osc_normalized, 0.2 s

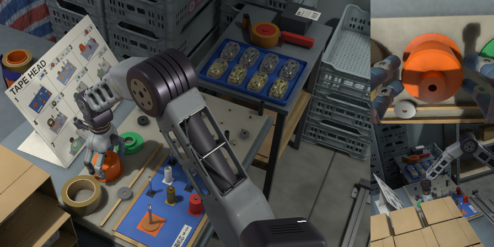R 865 -211 58, 1 0 -100, 0 -100 0, 79, tips 18 -47 147, 18 47 147, -18 48 146, -18 -47 146. Base. Camera 232 489 1169, 32 -61 -72, -89 -46 0

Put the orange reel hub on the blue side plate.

[0.000, 0.000, 0.000, 0.000, 0.000, 0.000, -0.12, -0.001, 0.030, 0.001, 0.000, -0.029, 0.000, 0.000, -0.038, 0.000, 0.000, 0.032, 0.000, 0.000, 0.000, 0.000]
